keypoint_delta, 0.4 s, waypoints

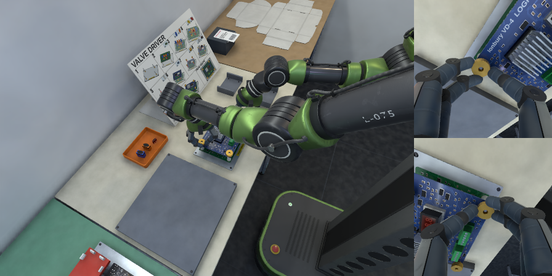R 116 718 598, -1 100 0, 100 1 0, 13, tips 0 -15 146, 12 12 146, -12 18 147. L -49 720 500, 0 100 0, 100 0 3, 11, tips 0 15 145, 12 -20 147, -12 -7 144. Base. Camera 766, -4 81 58, 100 5 0

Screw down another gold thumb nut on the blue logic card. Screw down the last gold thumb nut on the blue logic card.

R501500497507500500493500500t500501500m500498500 L499498503489500499511500500t500499499i500502500m500499500 B500500500
